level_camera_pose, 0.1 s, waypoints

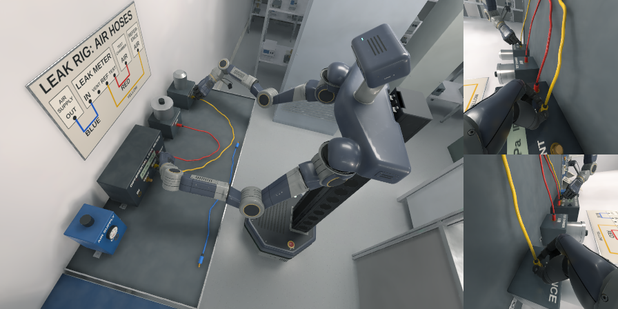R -134 886 1029, -71 69 15, -21 0 -98, 1, tips 17 36 124, 17 59 126, 7 45 63, -10 43 55, -22 42 51. L -254 886 548, -70 68 20, -27 0 -96, 0, tips 17 -37 124, 16 -59 125, 7 -45 63, -10 -43 56, -22 -42 51. Base. Camera 943, 7 81 58, 100 -9 0
R466722507429569515479500402001t500500500i500500500m500500500r500500500l500500500 L437722387430568520473500404000t500500500i500500500m500500500r500500500l500500500 B500500500

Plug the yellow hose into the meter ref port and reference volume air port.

R466722507429568516477499403001t502533484i506466482l500499501 L437722387429568519474499404000t502468484i506532483r500501500l501501501
